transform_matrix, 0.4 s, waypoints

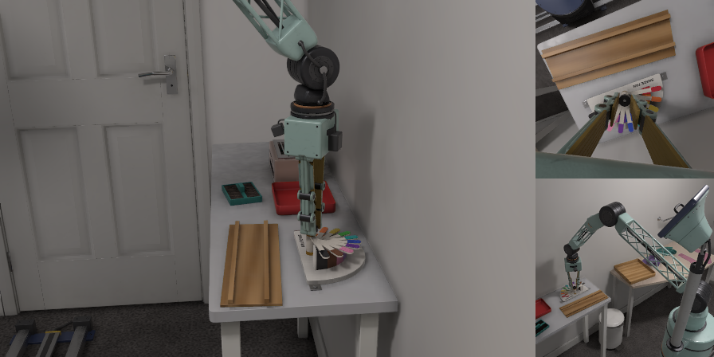R 900 225 91, 0 0 -100, 47 88 0, 27. Base. Camera 723 -995 649, 6 93 -35, 100 -8 -2
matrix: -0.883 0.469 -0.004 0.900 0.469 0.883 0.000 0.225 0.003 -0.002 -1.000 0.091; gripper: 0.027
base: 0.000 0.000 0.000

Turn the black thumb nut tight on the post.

matrix: -0.416 0.910 -0.003 0.900 0.910 0.416 0.002 0.225 0.003 -0.002 -1.000 0.092; gripper: 0.020
